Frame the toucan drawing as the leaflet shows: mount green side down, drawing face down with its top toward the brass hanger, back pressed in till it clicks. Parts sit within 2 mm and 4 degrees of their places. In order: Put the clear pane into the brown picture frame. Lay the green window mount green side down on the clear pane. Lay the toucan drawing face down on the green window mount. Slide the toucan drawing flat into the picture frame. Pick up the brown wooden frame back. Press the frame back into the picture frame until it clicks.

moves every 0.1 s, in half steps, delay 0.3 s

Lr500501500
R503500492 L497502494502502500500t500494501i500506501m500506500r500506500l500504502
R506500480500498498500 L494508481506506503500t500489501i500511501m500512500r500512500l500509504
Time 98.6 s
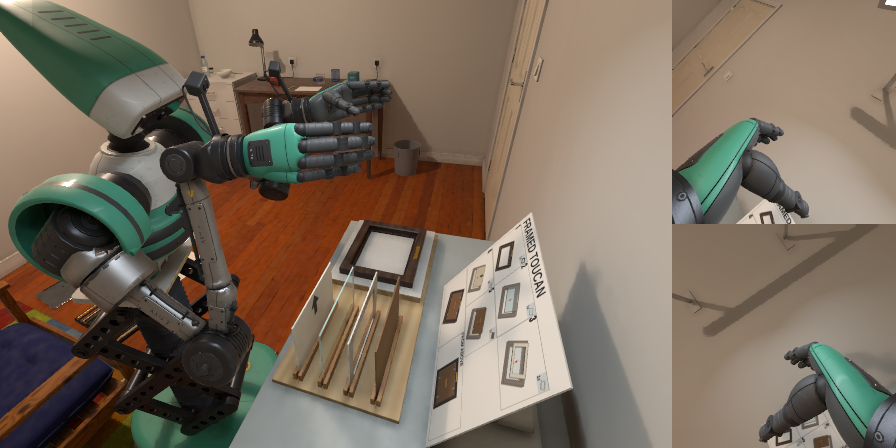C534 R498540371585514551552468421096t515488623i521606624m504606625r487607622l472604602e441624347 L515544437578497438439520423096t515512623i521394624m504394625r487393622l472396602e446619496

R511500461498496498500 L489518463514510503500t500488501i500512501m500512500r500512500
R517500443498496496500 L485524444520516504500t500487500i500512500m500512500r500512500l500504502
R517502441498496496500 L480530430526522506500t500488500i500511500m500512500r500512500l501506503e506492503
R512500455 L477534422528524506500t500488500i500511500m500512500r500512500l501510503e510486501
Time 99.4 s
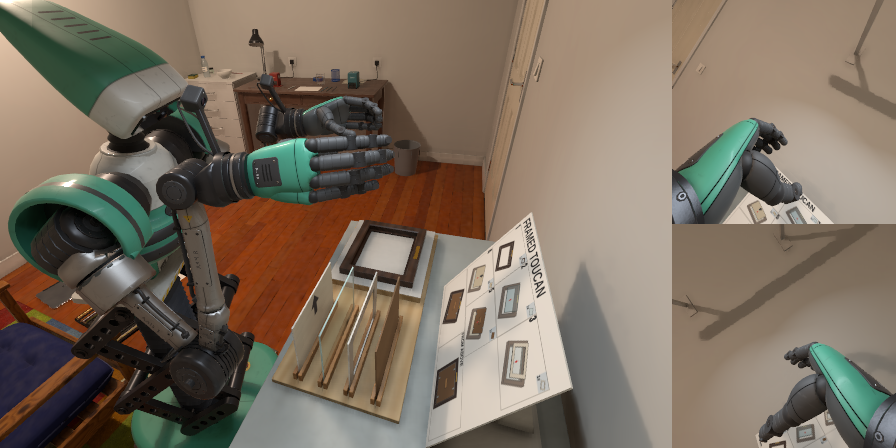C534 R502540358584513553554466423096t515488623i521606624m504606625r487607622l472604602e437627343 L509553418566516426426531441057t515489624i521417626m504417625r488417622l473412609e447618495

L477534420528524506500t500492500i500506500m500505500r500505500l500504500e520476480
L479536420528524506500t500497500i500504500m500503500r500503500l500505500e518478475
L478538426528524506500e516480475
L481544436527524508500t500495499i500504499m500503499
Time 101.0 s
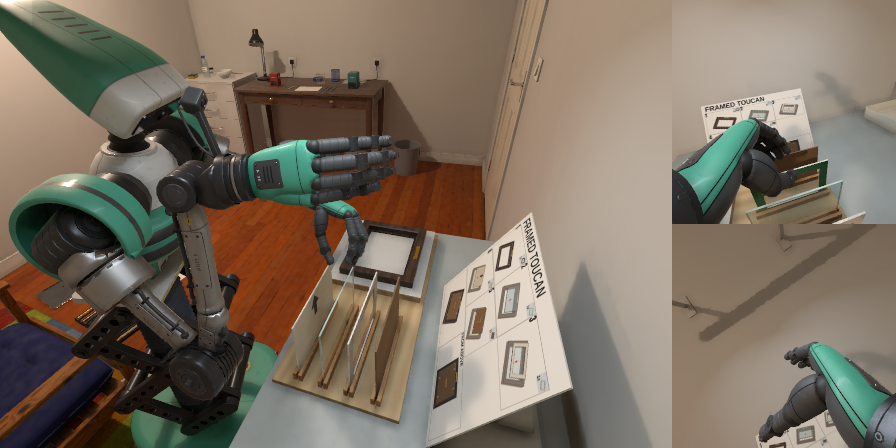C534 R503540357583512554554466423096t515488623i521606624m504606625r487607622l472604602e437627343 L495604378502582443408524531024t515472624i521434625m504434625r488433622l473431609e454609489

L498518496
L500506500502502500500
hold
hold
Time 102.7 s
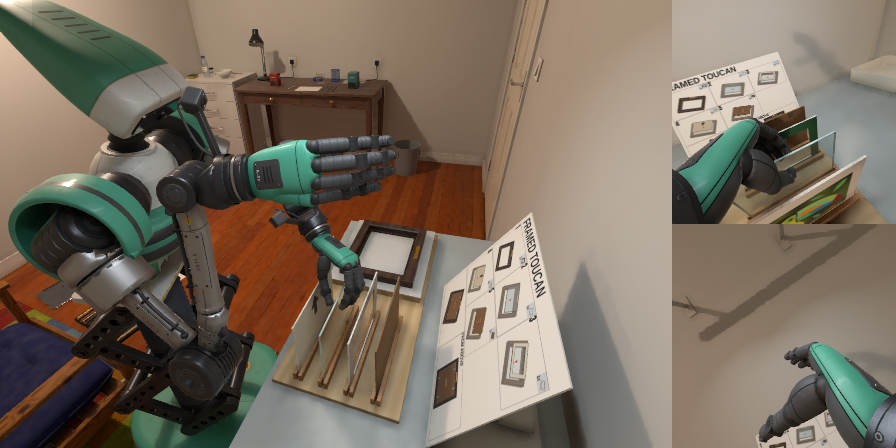C534 R503540357583512554554466424096t515488623i521606624m504606625r487607622l472604602e436627343 L493629376493589455412516544016t515468625i521438626m504438625r488437622l472435609e451614488

Lt500495500i500506500m500506500r500505500l500506500
Lt500495500m500505500r500505500l500505500
Lt500492497i500506498m500501499r500507500l500506500
L500498500t502476489i499513493m500504496
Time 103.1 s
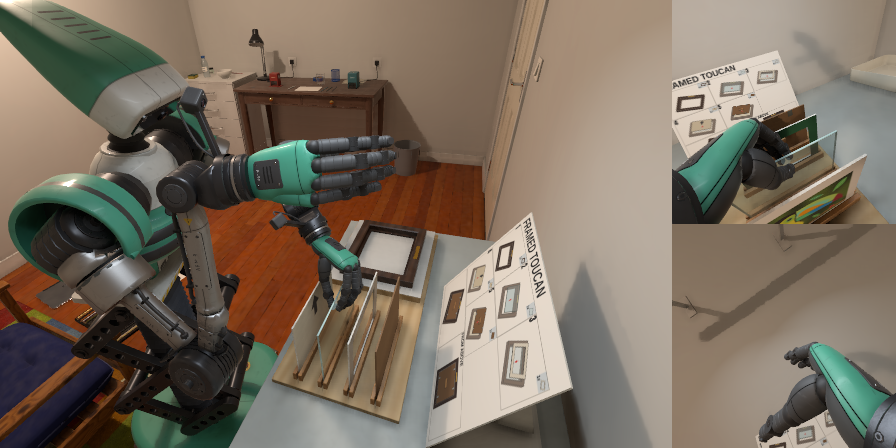C534 R503540357583512554554466424096t515488623i521606624m504606625r487607622l472604602e436627343 L493630376493589455412516544003t515463625i521445626m504444626r488443622l472442609e451614488

L500490500t505464479i498520489m501508494
L500476500t505462477i498523488m501509494r501506497
L500452500t505464479i497524488m501510495r502508496
L500432500i498525488
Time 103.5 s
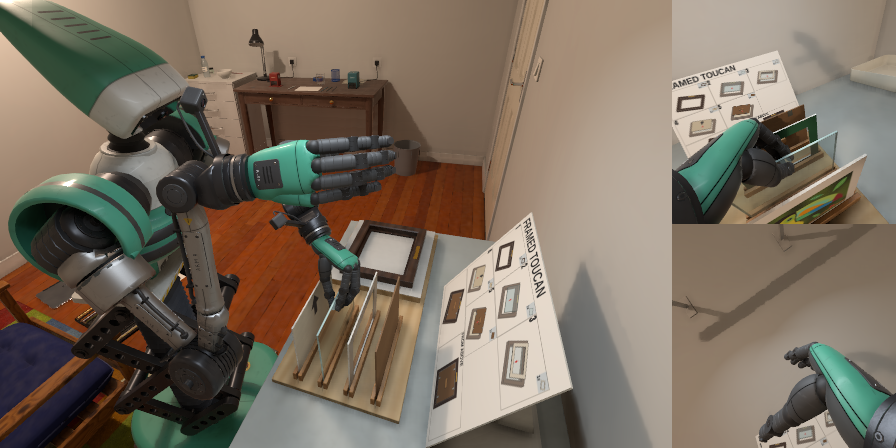C534 R503540357583512554554466424096t515488623i521606624m504606625r487607622l472604602e436627343 L493630376493589455412515544000t516460624i522446626m504448625r487450622l472449610e451614488

L500432500t504465479
L498446500i498526487r500504498
L500470500
hold
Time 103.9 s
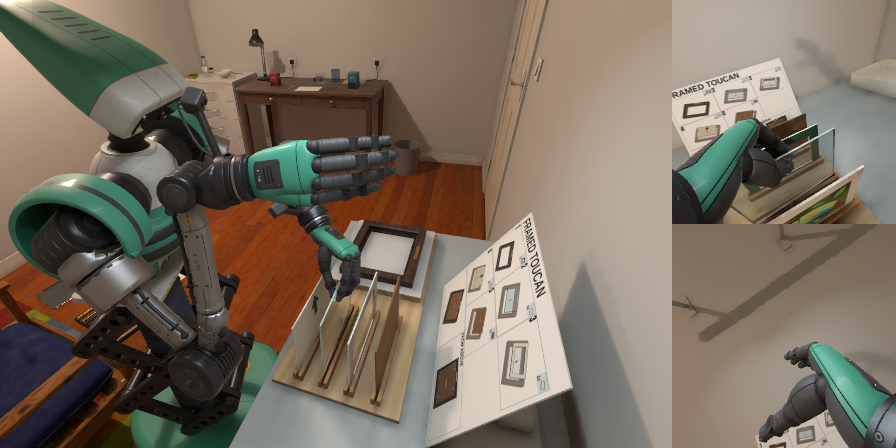C534 R503540357583512554554466423096t515488623i521606624m504606625r487607622l472604602e436627343 L493621376493589455412516544000t517458623i521445626m505448624r488452621l472450610e453611487

hold
hold
L503498516496504498500
L507496535495508494500
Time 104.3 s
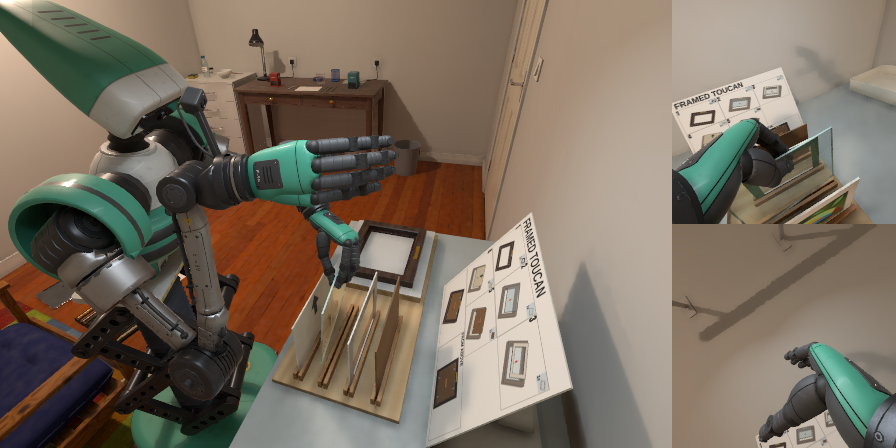C534 R503540357583512554554466423096t515488623i521606624m504606625r487607622l472604602e436627343 L493614376493589455412515544000t517458623i520445626m505449624r487453621l472450610e455608486

L515496563489512489500
L521494584485516487500e466510593
L526494599481518482500e455504604
L527492605481520482500
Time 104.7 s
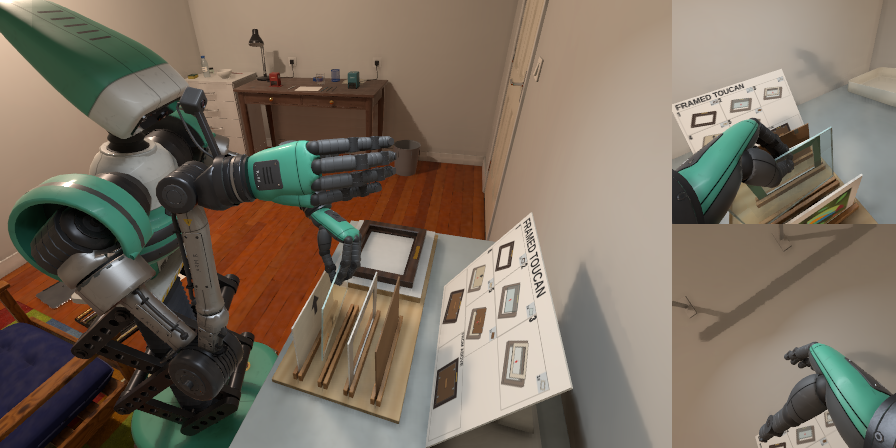C534 R503540357583512554554466423096t515488623i521606624m504606625r487607622l472604602e436627343 L494614379494588453413518546000t517458623i520445626m505449624r487453621l472450610e454609490

L527496605481522482500t502465480i499527486m499508496r501504498
L527496603482520480500
L529500603482512478500
L531504603484504477500
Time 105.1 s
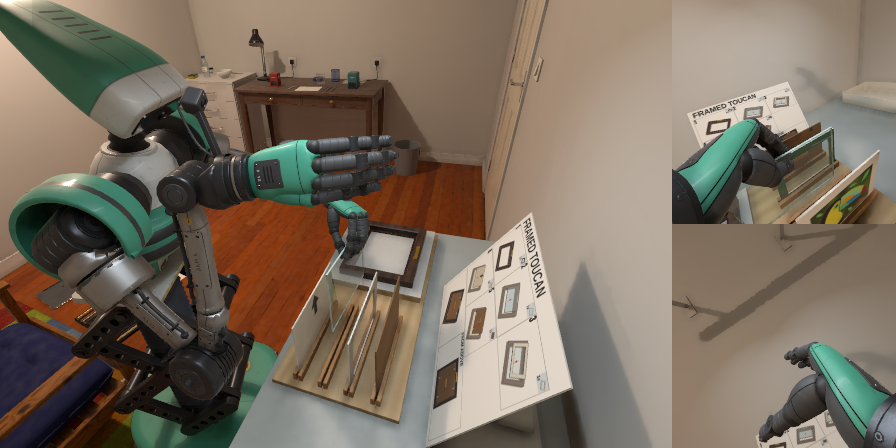C534 R503540357583512554555466424096t515488623i521606624m504606625r487607622l472604602e436627343 L499612398497582443423534553000t517458623i520445626m505449624r487453621l472450609e445610510

L534512599484496475500
L534516595486490471500
L534520595486486471500
L534520593486484471500
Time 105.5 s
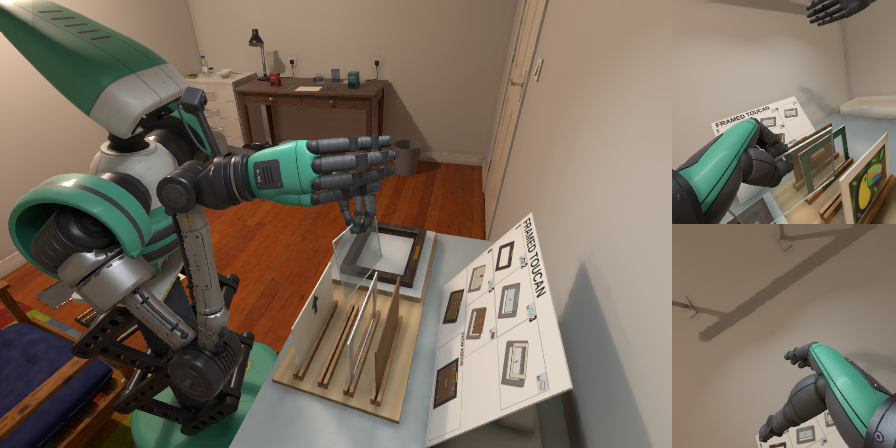C534 R503540357583512554555466424096t515488623i521606624m504606625r487607622l472604602e436627343 L506612420504574433434552554000t516458623i520445626m503449624r487453621l472450609e432611525

L534522591488484471500
L533522585488484473500
L524522566492488477500
L514520543495492486500t502465480m501507497
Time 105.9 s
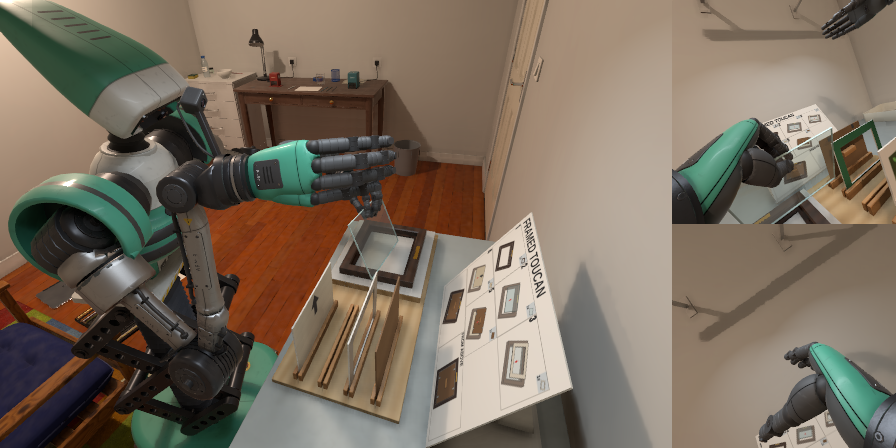C534 R503540357583512554555466424096t515488623i521606624m504606625r487607622l472604602e436627343 L514615440525564428443570542000t516458623i520445626m503449624r487453621l472450609e419617529

L506512519497498492500
L504506504
L500504498
Lt501465480i498528485r501503499
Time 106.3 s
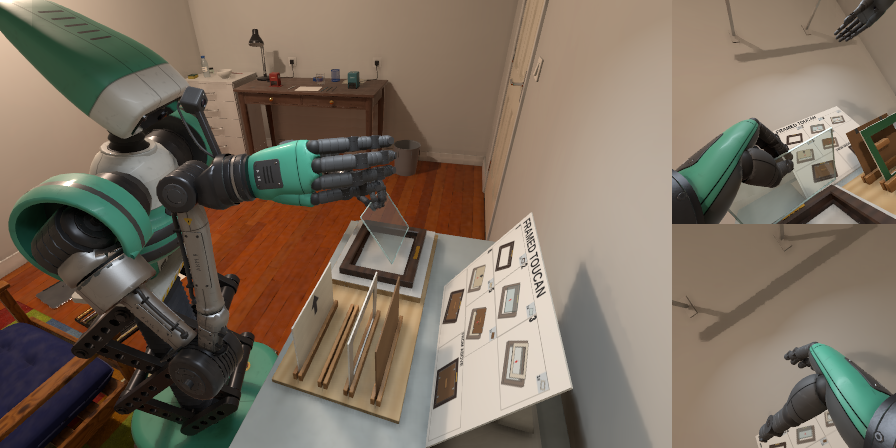C534 R503540357583512554555466424096t515488623i521606624m504606625r487607622l472604602e436627343 L520620455542554427451581533000t516458623i520445626m503449624r487453621l472450609e411628523

hold
hold
hold
L500508498500494498500
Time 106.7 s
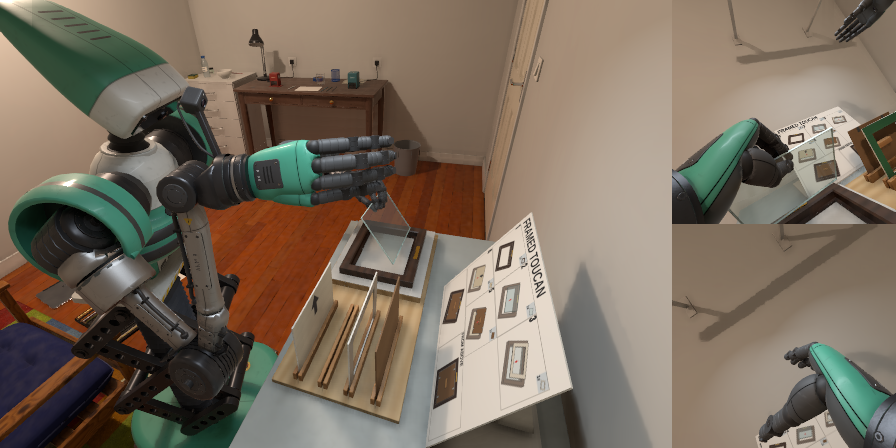C534 R503540357583512554554466424096t515488623i521606624m504606625r487607622l472604602e436627343 L520621455542553427452582532000t516458623i521445626m504449625r487453621l472450609e411629522

L502518496498490498500
L502524496498492498500
L504524498e493512487
L506520503500498498500e499506492
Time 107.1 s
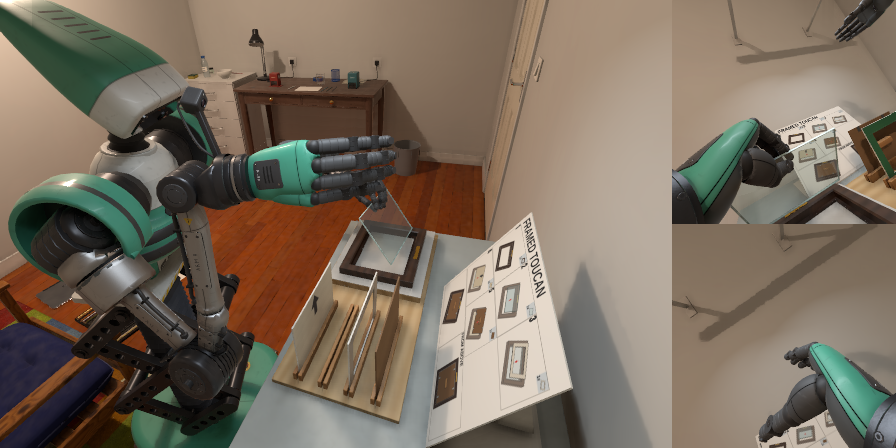C534 R503540357583512554554466424096t515488623i521606624m504606625r487607622l472604602e436627343 L520621455544553427452582531000t516458623i522445626m504449625r487452622l472450610e411630522

L505512506
L504508504504500498500
L504506500506500497500
L503508492508500497500
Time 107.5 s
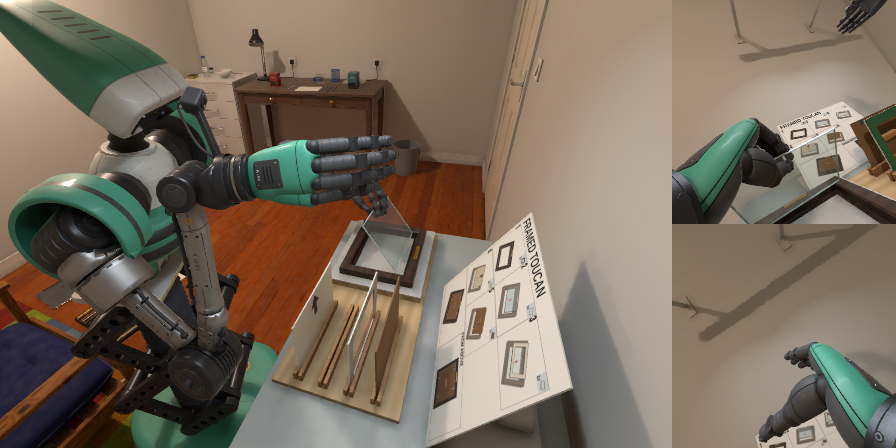C534 R503540357583512554554466423096t515488623i521606624m504606625r487607622l472604602e436627343 L521626455547552429452583529000t516458623i522445626m504449625r487452622l472450609e409632519

L501508488510500495500
L503504486508500497500
L507500487t500466480r501505497
hold
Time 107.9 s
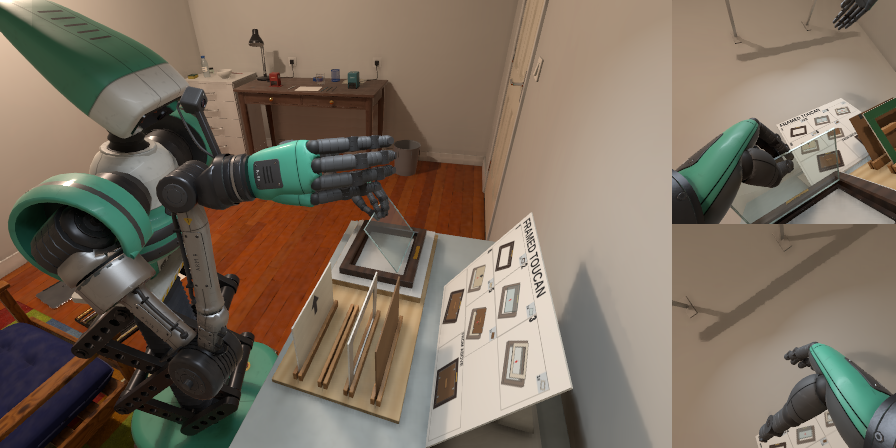C534 R503540357583512554554466424096t515488623i521606624m504606625r487607622l472604602e436627343 L522629455548554431453582532000t516458623i522445626m504449625r487452622l472450609e410632519

hold
hold
hold
hold
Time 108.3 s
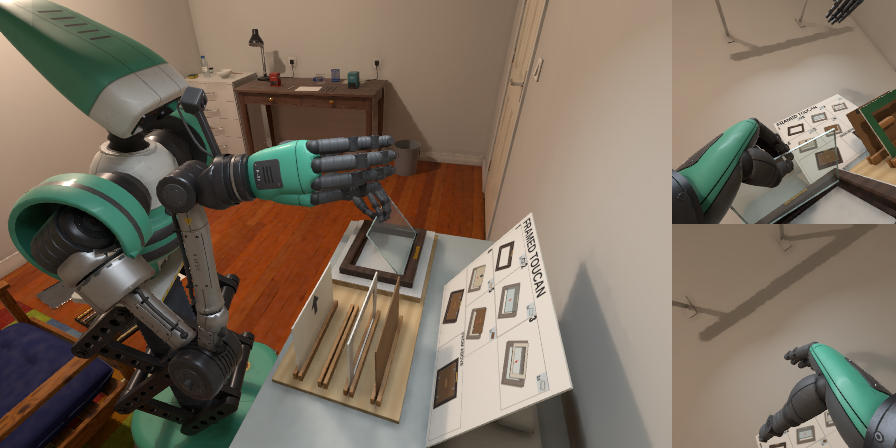C534 R503540357583512554554466423096t515488623i521606624m504606625r487607622l472604602e436627343 L524629453549556433454582535000t516458623i522445626m504449625r487452622l472450609e411632518

L504498498500496500500
L508498495498494500500
L509496493498492500500
L509498493498492500500
L506506497498496500500t500466481r502506497
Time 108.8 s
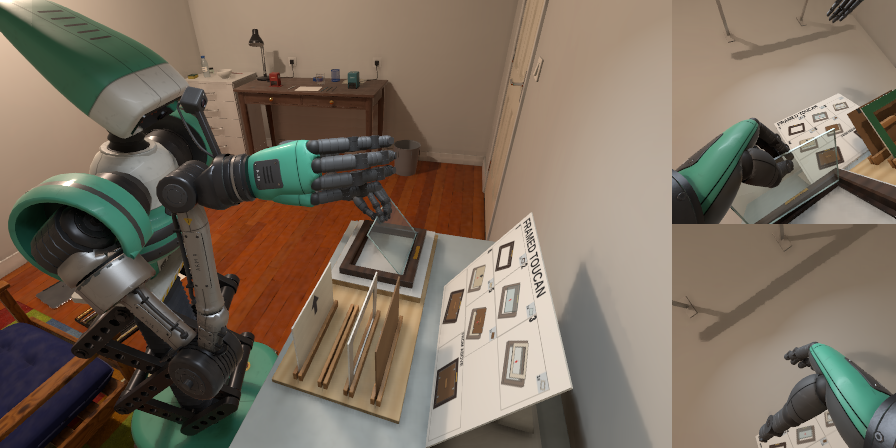C534 R503540357583512554554466424096t515488623i521606624m504606625r487607622l472604602e436627343 L524629453550556434454582534000t516458623i522445626m504449625r487452622l472450609e411632518

L502514498t499474487i498522490m501505498r501505498
L500514500t499491496i499508497m500502499r500502499
L500508500t500501500i501500500m500499500r500499500l500499500
L500506498500500502500t500501500i501499500m500499500r500498500l500498500
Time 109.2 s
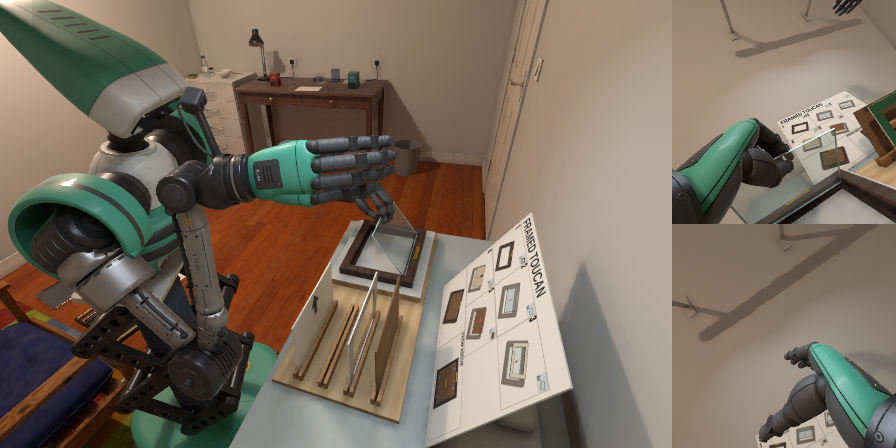C534 R503540357583512554554466423096t515488623i521606624m504606625r487607622l472604602e436627343 L526630451552555435452582531000t516458623i522445626m504449625r487452622l472450609e412633517

L498504498t500501500i500498500m500498500r500498500l500497500
L496504498502500502500t500502500i500498500m500497500r500497500l500497500
L494506499502500502500t500505500i500494499m500493500r500493500l499493500
L488506503502500504500t499513500i500490499m500488500r500487500l500484500
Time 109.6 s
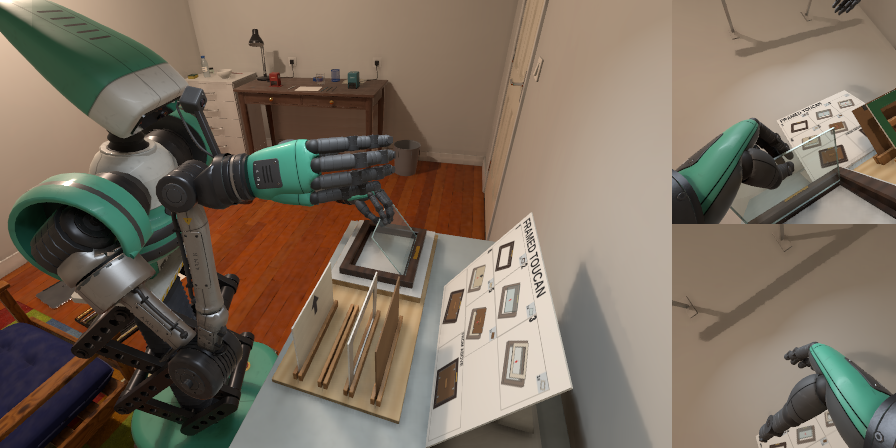C534 R503540358583512554554466424096t515488623i521606624m504606625r487607622l472604602e436627343 L526631452552555435452582531000t516461624i522443626m504447625r487451622l472449609e411634516

L482506504501500506500t499519500i500488499m500486500r500484500l500486500
L479510506503500508500t499518500r501489500
L477514508503500510500t500513499r500491500l501493500
L477518508503500510500t500507499r500495500
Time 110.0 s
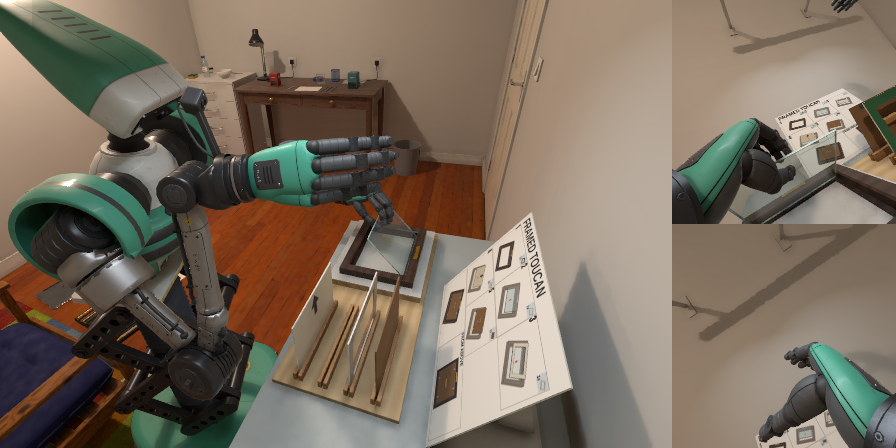C534 R503540357583512554554466423096t515488623i521606624m504606625r487607622l472604602e436627343 L524633452550557435450580532018t515470624i521436625m504438625r487441622l472437610e410633518

L477522508503500510500t500502499e486482527
L479528506505500510500t500499500
L481534506505500510500t500496501
L488538503505500510500t500495501
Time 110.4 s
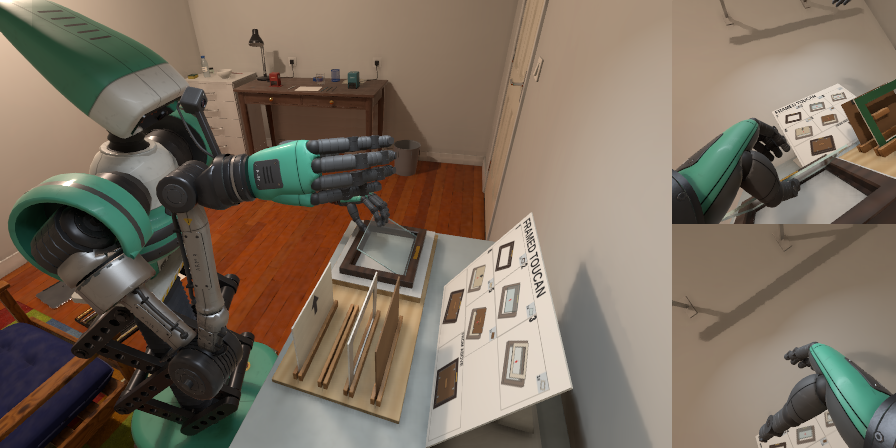C534 R503540357583512554554466424096t515488623i521606624m504606625r487607622l472604602e436627343 L519637453546562437444576534042t515486623i522430625m504430625r487429622l473428610e407630523

L492540501503500510500t500494501
L486524505501500508500t500494500
L477504508t500494500
L475476510
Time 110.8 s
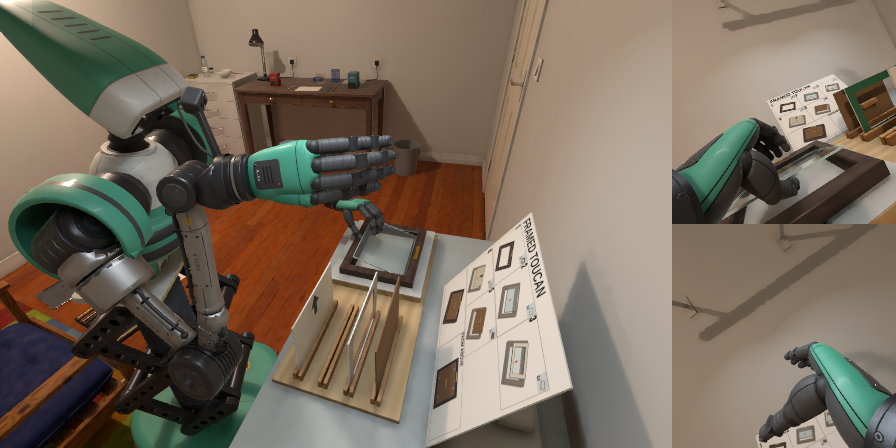C534 R503540357583512554554466424096t515488623i521606624m504606625r487607622l472604602e436627343 L515644455541568439439570536039t515483624i522429625m504430625r487429622l473427610e405627526

L477456508t500497500
L486444503e503452538
L494444499
L500462500
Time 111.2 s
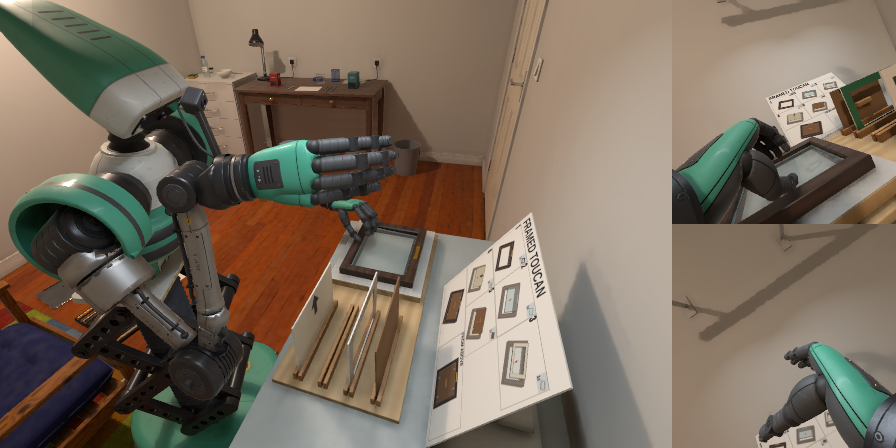C534 R503540357583512554554466424096t515488623i521606624m504606625r487607622l472604602e436627343 L511643456540569439437569536033t515477624i522429625m504430625r487429622l473427610e402625529

L500486500
hold
hold
L501494484502504504500t500496500i499504500m500503500r500504500l500504500
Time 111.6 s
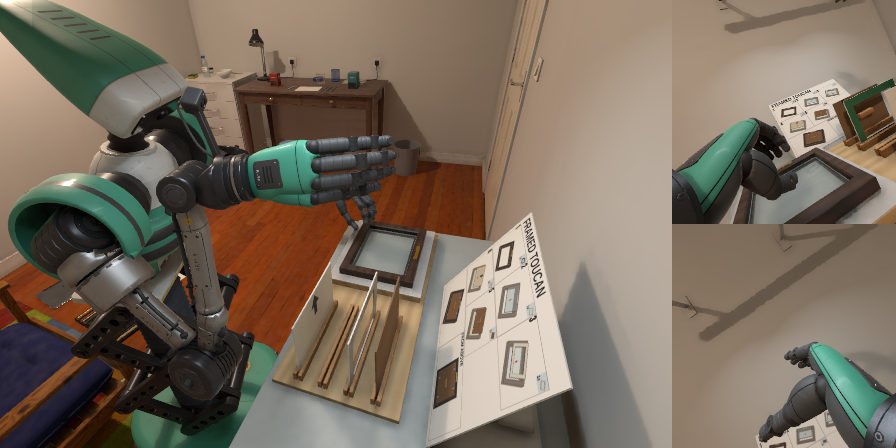C534 R503540357583512554554466423096t515488623i521606624m504606625r487607622l472604602e436627343 L510634457540569439437568536032t515476624i522429625m504430625r487429622l473427610e403617536

L501488466505506508500t501491498i499504499
L503478440507510517500t500499500i500501500m500502500r500502500l500501500e558464505
L505472420510512523500t500495499i500503500m500502500r500501500l500501500e572482484
L508466406512514527500t501484495i500509498m501505498e583500463
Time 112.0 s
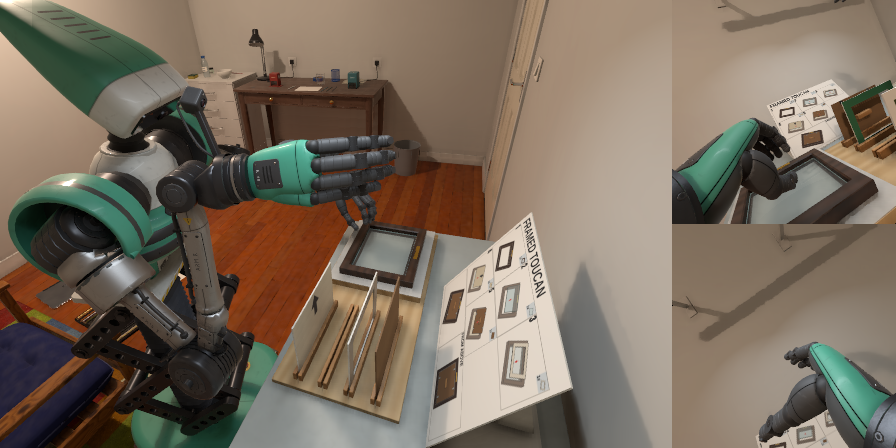C534 R503540357583512554554466423096t515488623i521606624m504606625r487607622l472604602e436627343 L510633454537570439436567538028t515474624i521431625m504432625r487431622l473429610e404616536

L508464402512514529500t500501500i500499500m500501500
L507464398511514531500t500506502i500498501
L507464398514514529500
L507464398512514527500
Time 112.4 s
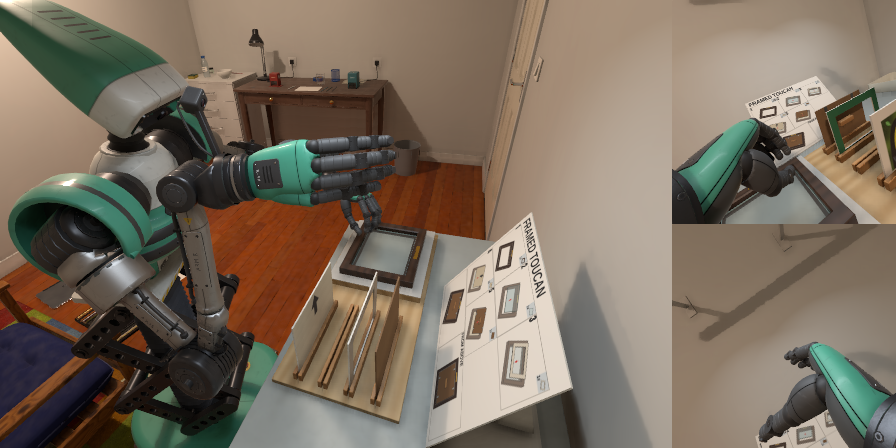C534 R503540357583512554554466423096t515488623i521606624m504606625r487607622l472604602e436627343 L511628437519579442430553549011t516463621i521438624m504436624r487433622l473431610e419612533

L505464398512512527500
L501468396510502523500
L499470396509490515500
L495474397507480509500e546476428
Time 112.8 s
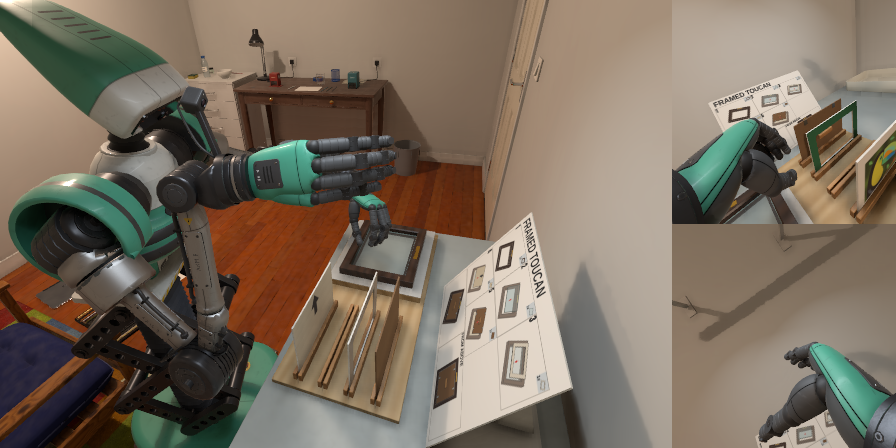C534 R503540357583512554554466423096t515488623i521606624m504606625r487607622l472604602e436627343 L511621416495585448427532560024t515473624i521434626m504434625r487433622l473431610e438612518

L493476401505474506500e538476429
L491488413504474504500
L492500427504478502500
L496512455502486500500
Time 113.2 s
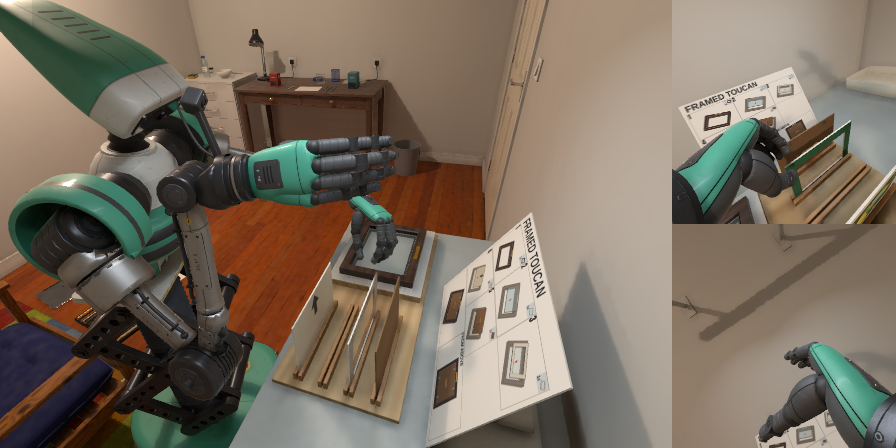C534 R503540357583512554554466423096t515488623i521606624m504606625r487607622l472604602e436627343 L511615394489588453419519555024t515473624i521434626m504434625r487433622l473431610e452607500

L498516480500494500500
L500512496500498500500
hold
hold
